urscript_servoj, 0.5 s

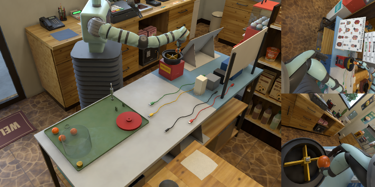R joints 72 25 -40 45 115 -91 -31, 603 -79 225, 0 0 -100, 15 99 0, 21, tips 13 16 104, 13 62 106, 5 38 53. L joints -38 71 50 138 132 -68 136, 299 301 374, 36 -93 -8, -39 -23 89, 81, tips 13 10 103, 18 -89 104, 3 -90 105. Torso joints 343. Base. Camera 342 -1691 1063, -1 79 -62, 100 2 1
servoj([1.2537, 0.4321, -0.6941, 0.7878, 2.0110, -1.5967, -0.5356]) # right
rq_move(188) # right
set_thumb([0.013, 0.016, 0.104]) # right
set_index([0.013, 0.062, 0.106]) # right
set_middle([0.005, 0.038, 0.053]) # right
servoj([-0.6628, 1.2375, 0.8713, 2.4027, 2.3110, -1.1815, 2.3760]) # left
rq_move(0) # left
set_thumb([0.013, 0.010, 0.103]) # left
set_index([0.018, -0.089, 0.104]) # left
set_middle([0.003, -0.090, 0.105]) # left
set_torso([0.343])
set_base([0.000, 0.000, 0.0000])

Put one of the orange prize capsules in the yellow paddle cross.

servoj([1.2289, 0.3878, -0.6912, 0.7079, 1.9721, -1.5496, -0.6251]) # right
rq_move(236) # right
set_thumb([0.014, 0.025, 0.103]) # right
set_index([0.014, 0.052, 0.103]) # right
set_middle([0.005, 0.038, 0.052]) # right
set_middle([0.003, -0.089, 0.105]) # left
set_base([0.000, 0.000, -0.0002])
